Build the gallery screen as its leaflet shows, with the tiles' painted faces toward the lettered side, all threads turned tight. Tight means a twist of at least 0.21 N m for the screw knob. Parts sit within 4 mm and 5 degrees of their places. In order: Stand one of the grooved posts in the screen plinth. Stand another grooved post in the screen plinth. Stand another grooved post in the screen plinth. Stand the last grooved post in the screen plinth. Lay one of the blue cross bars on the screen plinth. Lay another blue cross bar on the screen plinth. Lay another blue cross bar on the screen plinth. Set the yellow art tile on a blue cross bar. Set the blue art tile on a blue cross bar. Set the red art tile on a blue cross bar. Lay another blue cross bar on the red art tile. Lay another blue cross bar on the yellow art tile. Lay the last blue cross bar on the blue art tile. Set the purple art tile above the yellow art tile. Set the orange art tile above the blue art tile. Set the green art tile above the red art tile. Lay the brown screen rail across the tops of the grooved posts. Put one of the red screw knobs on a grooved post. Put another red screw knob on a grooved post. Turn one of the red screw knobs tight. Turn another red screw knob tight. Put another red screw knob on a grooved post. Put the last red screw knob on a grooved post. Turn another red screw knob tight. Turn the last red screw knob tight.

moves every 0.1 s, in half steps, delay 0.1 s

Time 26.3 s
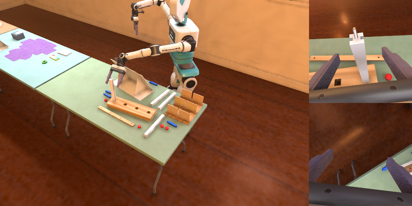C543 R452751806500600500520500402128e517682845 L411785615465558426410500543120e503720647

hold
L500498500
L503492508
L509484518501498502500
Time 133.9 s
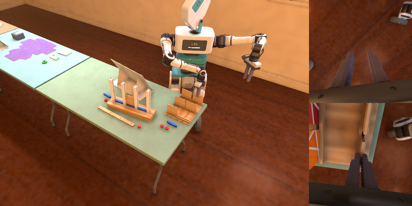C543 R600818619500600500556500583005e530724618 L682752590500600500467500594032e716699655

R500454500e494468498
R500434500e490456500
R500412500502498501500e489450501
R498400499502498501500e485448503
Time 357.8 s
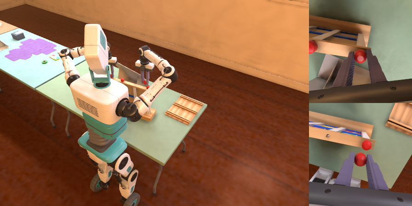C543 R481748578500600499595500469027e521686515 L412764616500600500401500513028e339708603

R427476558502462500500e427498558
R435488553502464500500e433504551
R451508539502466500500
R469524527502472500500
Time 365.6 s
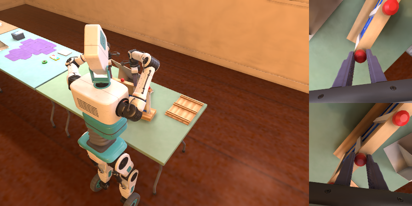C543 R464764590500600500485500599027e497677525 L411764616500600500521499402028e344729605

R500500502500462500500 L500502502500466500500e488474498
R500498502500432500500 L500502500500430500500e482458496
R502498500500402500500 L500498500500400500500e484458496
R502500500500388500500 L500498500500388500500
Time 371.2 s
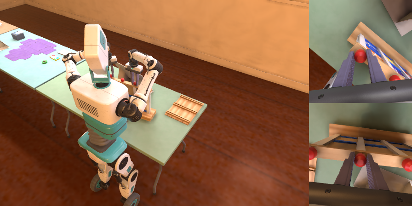C543 R464764590500600500416500554028e502684527 L412764616500600499597500526028e341719605

R500500500500608500500e482476494 L500500500500612498500e498498498
R500500500500610500500 L500500500500612500500
R500500500500610500500e490488496 L500500500500612500500
R502500500500608500500 L500500500500612500500
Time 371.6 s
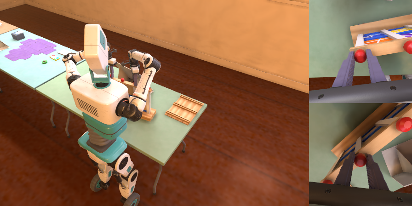C543 R464764590500600500483500599028e498679526 L412764616500600500583500444028e341720605

R502500500500608500500 L500500500500604500500
R500500500500610500500e494492498 L500500500500564500500
R500500500500602500500 L500500500500522500500
R500500500500562500500
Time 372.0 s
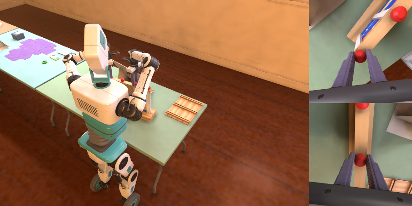C543 R464764590499600500568501574028e496677525 L412764616500600500537500407028e341721605

R500500500500522500500
hold
hold
R500500500500496500510 L500500500500498500510
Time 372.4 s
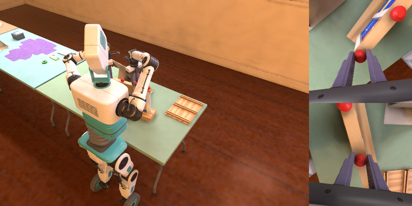C543 R464764590499600500575501567028e495676525 L412764616500600500537500407028e341721605

R500500500500492500500 L500500500500494500500
R500500500500482500500 L500500500500482500500
R500500500500466500500 L500500500500464500500
R500500500500434500500e514510500 L500500500500432500500e498492500
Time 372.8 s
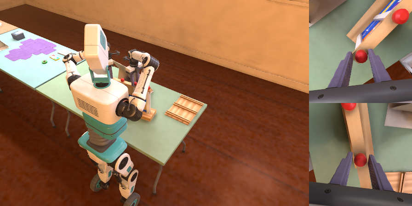C543 R464764590500600500567500574038e496677525 L412764616500600500546500411038e341721605

R500500500502404500500 L500500500500404500500
R500500500500392500500 L500500500500392500500
R500500500500392500500e518522504 L500500500500388502500
R500500500500392500500 L500500500500388502500
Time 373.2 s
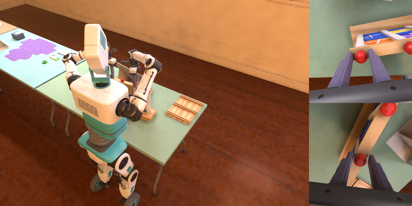C543 R464764590500600500502500600038e500681526 L412764616500600500593500464038e341720605

R500500500500390500500e510516504 L500500500500390500500e498492500
R500500500500390500500 L500500500500390500500
R500500500500390498500 L500500500500388500500
R500502500500390498500 L500500500500388500500
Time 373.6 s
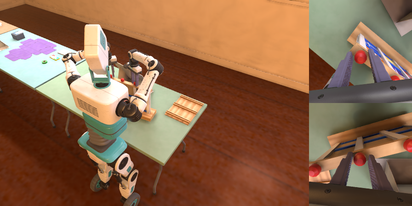C543 R464764590499600500427500568038e503685527 L412764616500600499589500546038e341719605

R500500500500390500500e514522504 L500500500500388502500
R500500500500390500500 L500500500500388502500
R500500500500390500500e508518502 L500500500500388500500
R500502500500392500500 L500500500500388500500e498492498
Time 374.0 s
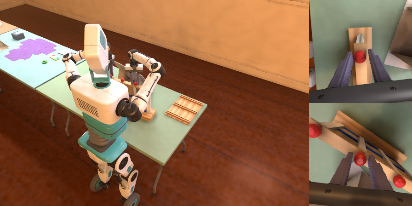C543 R464764590500600500400500491038e506691528 L412764616500600500524500597038e341719605

R500500500500392500500 L500500500500388500500
R500500500500390500500 L500500500500388500500
R500500500500390500500e506514502 L500500500500390500500
R500500500502390500500 L500500500500390500500
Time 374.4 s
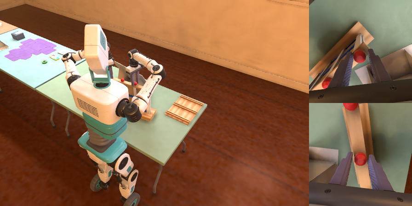C543 R464764590499600500448499414038e508696529 L412764616500600500434500575038e340718604

R500500500502390498500 L500500500500388500500
R500500500500390498500e502512502 L500500500498388500500
R500500500500390500500 L500500500498388500500
R500500500500390500500 L500500500500388500500e496492498
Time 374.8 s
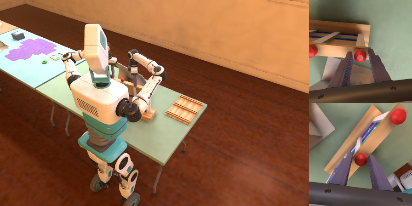C543 R464764590500600500519500402038e509698530 L412764616500600500401500511038e340717604

R500502500500390500500e502512502 L500500500500388500500
R498500500500390500500 L500500500500388500500
R498500500500392500500e502508500 L500500500500388500500
R500500500502392500500 L500500500500390500500
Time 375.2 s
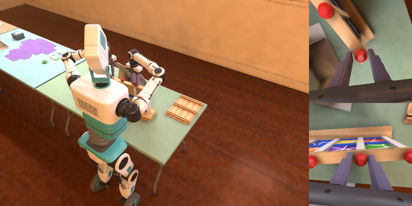C543 R464764590499600500586500448038e509701530 L412764616500600500427500432038e340716604

R502498500502390500500 L500500500500396500500
R500500500500390500500e500508502 L500500500500436500500
R500502500500398500500 L500500500500478500500
R500500500500436498500
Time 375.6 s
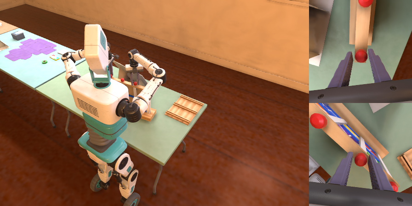C543 R464764590499600500596501528038e510703531 L412764616500600500478500402038e340716604

hold
R500500500500498500500
R500500500
R500500500500500500462 L500500500500500500462
R500500500500502500500 L500500500500502500500
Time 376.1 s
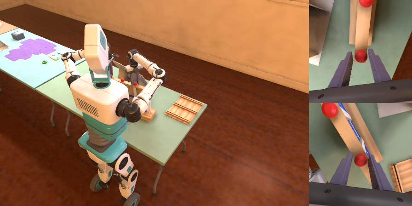C543 R464764590500600500589500546038e510704531 L412764616500600500478500402038e340716604

R500500500500506500500 L500500500500506500500
R500500500500518500500 L500500500500518500500
R500500500500536500500 L500500500500536500500
R500500500500566500500e500492498 L500500500500568500500e500496500
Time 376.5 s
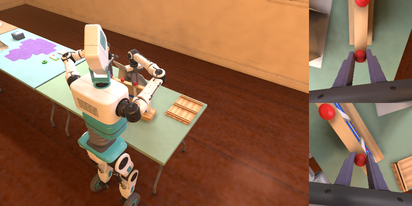C543 R464764590500600500593500536027e510704531 L412764616500600500468500405028e340716604

R500500500500594500500 L500502500500596500500
R500500500500608500500e498488498 L500502500500608500500
R500500500500610500500 L500502500500612500500
R500500500500610500500e500490496 L500500500500612500500
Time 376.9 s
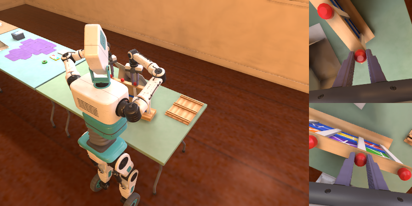C543 R464764590500600500590500457027e510702531 L412764616500600500409500459028e340717604

R500500500500610500500 L500500500500612500500
R500500502500610500500e498482494 L500500500500612500500
R500500502500610500500 L500500500500612500500
R500500500502610500500 L498500500500612500500e500500500
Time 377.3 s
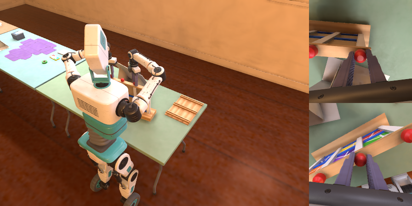C543 R464764590500600499538499407027e509699530 L412764616500600499405501532028e340718604

R500500500502610500500 L500502502500612500500
R500500502500610500500e496484496 L500500500502612500500
R500500502500608500500 L500500500502612500500
R500500500502608500500 L500500502502610500500e500500500
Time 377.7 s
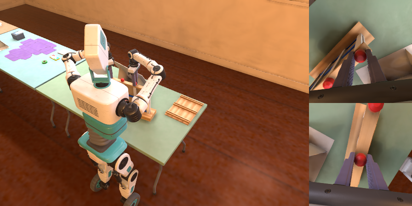C543 R464765590500600499457499410027e508696530 L412764615500600499462501592028e340718604

R500500500502610500500e496480494 L500500502502610500500
R500500502500610500500 L500502502502612500500
R500500502500610500500e492480496 L500502502502612500500
R500500502500610500500 L500500502502612500500
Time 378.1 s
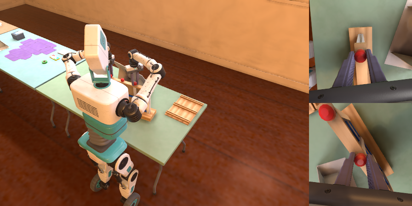C543 R464765590499600500402499482027e507692528 L412764616500600499553501585028e341719605

R500500502500610500500 L500500502502612500500
R500500500500610500500e490476494 L500500502502612498500e498498500
R500500500500610500500 L500500502500612498500
R500500500500610500500 L500502502500612498500
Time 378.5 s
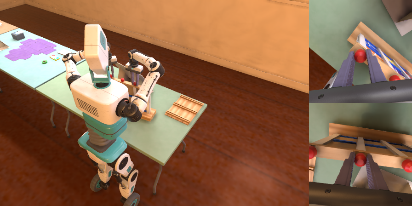C543 R464765590499600500415500552027e505689528 L412764616500600499597500526028e341719605

R500500500500610500500e486476494 L500502502500612498500
R500500500500608500500 L500500500500612498500
R500500500500608500500 L500500500500612498500
R502500500500610500500e480474496 L502500500500612500500e498498500
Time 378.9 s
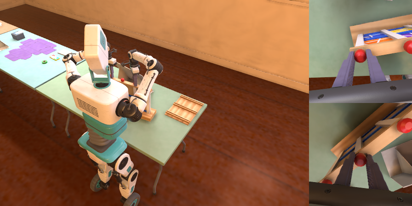C543 R464765590500600500481500598027e502684527 L412764616500600500583500444028e341720605

R502500500500610500500 L502502500500604500500
R500500500500610500500 L500500500500564500500
R500500500500602500500e476478495 L500500500500522500500
R500500500500564500500
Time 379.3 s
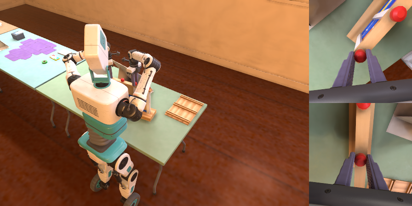C543 R464765590500600500560500580027e498679526 L412764616500600500537500407028e341720605

hold
hold
hold
R500500500500498500510 L500500500500498500510
R500500500500494500500 L500500500500494500500
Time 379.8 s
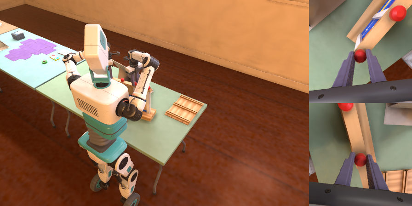C543 R464765590500600500574500568027e496677525 L412764616500600500537500407028e341720605

R500500500500482500500 L500500500500482500500
R500500500500464500500 L500500500500464500500
R502500500500432500500 L500500500500432500500
R500500500500406500500e518518504 L500502500500404500500
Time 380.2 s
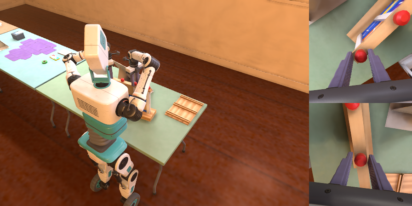C543 R464765590500600500563500578037e497678525 L412764616500600500550500413038e341720605

R500500500500394500500 L500502500500392500500
R500500500500390500500e518522504 L500500500500388500500e498492500
R502500500500390500500 L500500500500388500500
R500500500500390500500e514522506 L500498500500388500500
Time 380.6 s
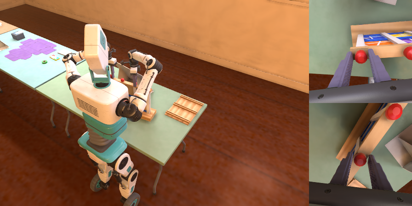C543 R464765590500600500491500600037e502683526 L412765616500600500597500474038e341720605

R500500502500390500500 L500500500500388500500
R500500500500390498500 L500500500500388502500
R500502500500390500500e510518504 L500500500500390502500
R500500500500390500500 L500500500500390500500
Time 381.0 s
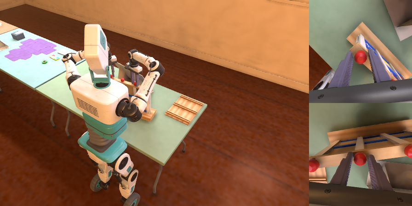C543 R464765590500600500414500551037e506689528 L412764616500600500577500564038e341719605

R500500500500392500500 L500500500500388500500
R498502500500392500500e506518504 L500500500500388500500e498492498
R500500500502390500500 L500500502500388500500
R500498500502390500500 L500500500500388500500
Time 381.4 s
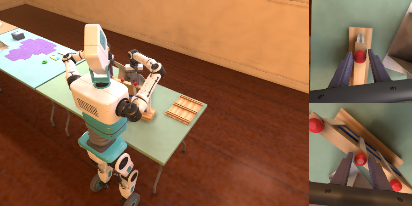C543 R464765590499600500402499480037e507692529 L412764616500600500513500599038e341718604

R500500500500390498500e504516504 L500500500500388500500
R500502500500390498500 L500500500500388500500
R500500500500390500500e504512502 L500500500500388500500
R500500500500390500500 L500500500500390500500
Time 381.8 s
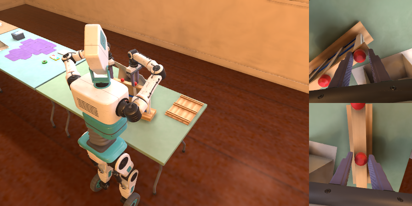C543 R464765590500600500449500414037e508696529 L412764616500600500434500575038e340718604

R500500500502390500500 L500500500500390500500e496492498
R500500500500390500500 L500500500498388500500
R500500500500390498500e500510502 L500498500498388500500
R500500500500390498500 L500500500500388500500
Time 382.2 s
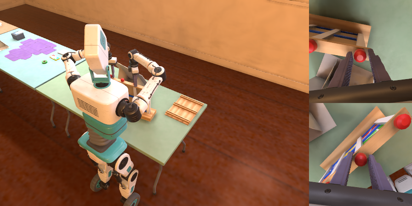C543 R464765590499600500540500408037e509700530 L412764616500600499401500489038e340717604

R500500500500390500500e502510502 L500500500500388500500
R500500500500392500500 L500500500500388500500
R500500500502392500500 L500500500500388500500
R500502500500390500500e502508500 L500500500500396500500
